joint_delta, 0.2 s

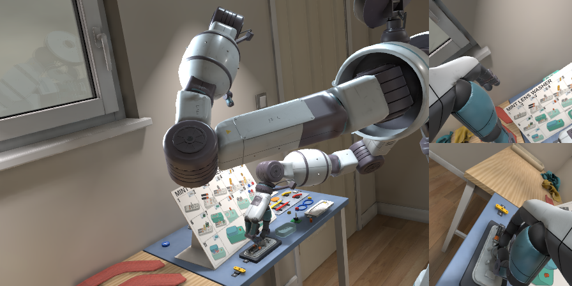R joints 52 20 -66 103 58 -63 -24, 490 175 36, 0 4 -100, 1 100 4, 0, tips 24 46 131, 27 70 133, 9 54 93. L joints 86 61 -34 131 74 -108 55, 534 271 560, 0 0 -100, -100 0 0, 119, tips 22 14 152, 30 -130 154, 6 -130 154. Torso joints 533. Base. Camera -348 1169 740, 69 -69 -24, -72 -68 -14

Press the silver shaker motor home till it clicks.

R496498496487496507492500t501504499i500497500m500500496 L502500501497500501497500 T499
